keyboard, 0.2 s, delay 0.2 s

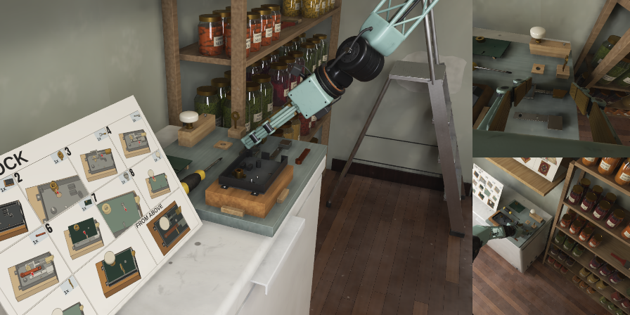R 61 498 1192, -67 68 30, 41 0 91, 108. Camera 559, 0 43 90, 100 0 0

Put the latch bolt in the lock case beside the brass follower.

> f1
